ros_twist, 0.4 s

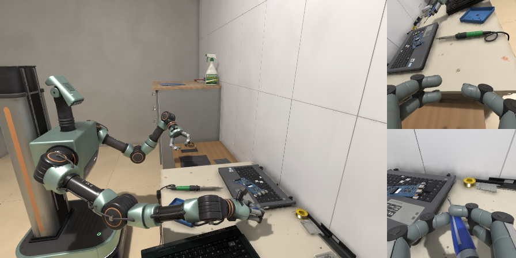R 828 -432 61, 88 30 -38, 32 -95 0, 0, tips 0 -10 130, 12 4 130, -12 8 132. L 612 71 118, 30 -76 -58, -92 -6 -40, 26, tips 0 22 130, 12 -21 131, -12 -21 130. Camera 486 -1007 575, 16 94 -30, 98 -17 -1

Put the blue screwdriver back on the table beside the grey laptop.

right_twist: {linear: {x: -0.002, y: 0.000, z: -0.007}, angular: {x: 0.00, y: 0.00, z: 0.00}}
right_gripper: {position: 0.000}
right_thumb: {thumb_x: 0.000, thumb_y: 0.000, thumb_z: 0.000}
right_index: {index_x: 0.000, index_y: 0.000, index_z: 0.000}
right_middle: {middle_x: 0.000, middle_y: 0.000, middle_z: 0.000}
left_twist: {linear: {x: 0.000, y: 0.000, z: -0.008}, angular: {x: 0.00, y: 0.00, z: 0.00}}
left_gripper: {position: 0.027}
left_thumb: {thumb_x: 0.000, thumb_y: 0.000, thumb_z: 0.000}
left_index: {index_x: 0.000, index_y: 0.000, index_z: 0.000}
left_middle: {middle_x: 0.000, middle_y: 0.000, middle_z: 0.000}
